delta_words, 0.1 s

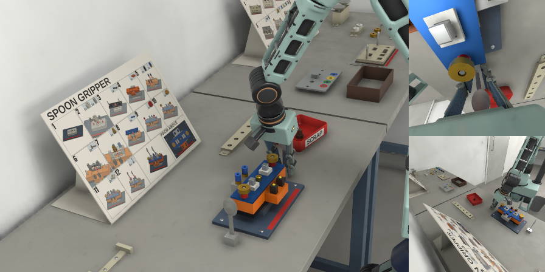R 141 787 1241, 18 94 29, -86 0 52, 23. Base. Camera 814, -4 48 87, 100 8 0

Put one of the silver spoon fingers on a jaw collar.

R up 9 close 8 B500500500
